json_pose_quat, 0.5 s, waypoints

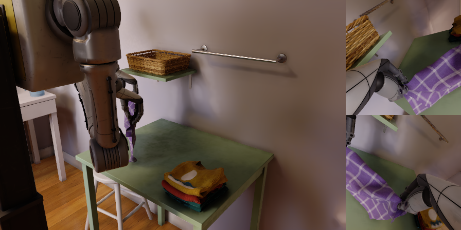R 377 -19 219, 0 0 -100, 87 -50 0, 0, tips 18 45 135, 24 59 137, 2 53 136, -12 50 131. L 548 187 219, 0 0 -100, -77 64 0, 0, tips 19 -51 131, 27 -62 136, 5 -58 135, -11 -53 131. Base. Camera -352 -831 662, 72 59 -36, 64 -77 0
{"right": {"position": [0.377, -0.019, 0.219], "rotation": [0.000, 0.866, 0.500, -0.001], "gripper": 0.000, "thumb": [0.018, 0.045, 0.135], "index": [0.024, 0.059, 0.137], "middle": [0.002, 0.053, 0.136], "ring": [-0.012, 0.050, 0.131]}, "left": {"position": [0.548, 0.187, 0.219], "rotation": [0.001, 0.424, -0.906, 0.001], "gripper": 0.000, "thumb": [0.019, -0.051, 0.131], "index": [0.027, -0.062, 0.136], "middle": [0.005, -0.058, 0.135], "ring": [-0.011, -0.053, 0.131]}, "base": [0.000, 0.000, 0.000]}

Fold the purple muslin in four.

{"right": {"position": [0.377, -0.019, 0.220], "thumb": [0.022, 0.077, 0.120], "index": [0.021, 0.038, 0.127], "middle": [0.005, 0.042, 0.130], "ring": [-0.012, 0.051, 0.132]}, "left": {"thumb": [0.021, -0.070, 0.121], "index": [0.022, -0.043, 0.128], "middle": [0.006, -0.051, 0.131]}}
